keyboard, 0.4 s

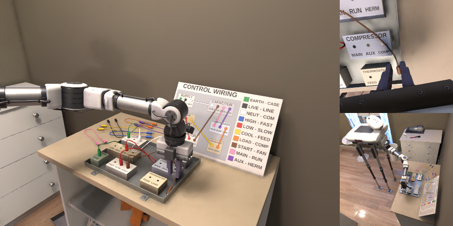R 19 496 656, 0 100 0, 91 0 -43, 19. Base. Camera 560, 0 39 92, 100 -1 0

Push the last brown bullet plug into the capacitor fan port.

> d1 f28 s1
